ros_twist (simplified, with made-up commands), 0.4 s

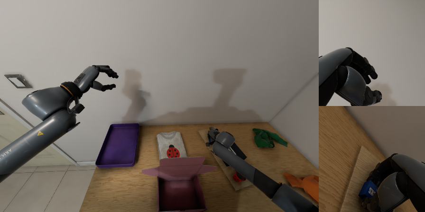R 541 -401 787, -1 -23 -97, 100 -5 0, 29, tips 16 24 124, 26 70 125, 6 70 124, -13 40 60. L 558 179 1272, 66 -52 -55, -53 19 -82, 24, tips 16 -26 124, 25 -67 125, 6 -67 124, -14 -68 121. Base. Camera 135 -3 1485, 76 -3 -65, -4 -100 0

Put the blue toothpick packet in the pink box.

right_twist: {linear: {x: 0.001, y: 0.020, z: 0.067}, angular: {x: 0.00, y: 0.00, z: 0.00}}
right_gripper: {position: 0.014}
right_thumb: {thumb_x: 0.000, thumb_y: 0.000, thumb_z: 0.000}
right_index: {index_x: 0.000, index_y: 0.000, index_z: 0.000}
right_middle: {middle_x: 0.000, middle_y: 0.000, middle_z: 0.000}
right_ring: {ring_x: 0.000, ring_y: 0.003, ring_z: -0.006}
left_twist: {linear: {x: 0.000, y: 0.000, z: 0.000}, angular: {x: 0.00, y: 0.00, z: 0.00}}
left_gripper: {position: 0.024}
left_thumb: {thumb_x: 0.000, thumb_y: 0.000, thumb_z: 0.000}
left_index: {index_x: 0.000, index_y: 0.000, index_z: 0.000}
left_middle: {middle_x: 0.000, middle_y: 0.000, middle_z: 0.000}
left_ring: {ring_x: 0.000, ring_y: 0.000, ring_z: 0.000}
cmd_vel: {linear: {x: 0.000, y: 0.000}, angular: {z: 0.000}}
